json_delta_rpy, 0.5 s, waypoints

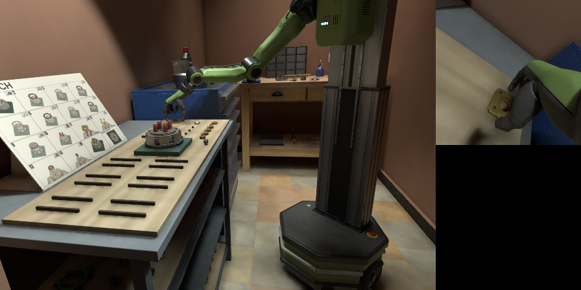R 600 -477 849, 0 -2 -100, 67 -74 2, 40, tips 15 9 124, 15 85 125, 6 44 74, -10 40 66. Base. Camera 1180 669 1121, -55 -77 -31, -80 59 -5

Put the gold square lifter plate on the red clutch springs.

{"arm": {"position": {"x": -1.0, "y": -0.5, "z": -4.5}, "rotation": {"roll": 0.1, "pitch": 0.0, "yaw": 0.1}, "grip": 0.25, "thumb": {"thumb_x": 0.4, "thumb_y": 4.3, "thumb_z": -0.1}, "index": {"index_x": 0.0, "index_y": -5.5, "index_z": 0.0}, "middle": {"middle_x": 0.0, "middle_y": 0.0, "middle_z": 0.1}, "ring": {"ring_x": 0.0, "ring_y": 0.2, "ring_z": -0.3}}, "base": {"forward": 0.1, "left": 0.0, "turn_left": 0.0}}
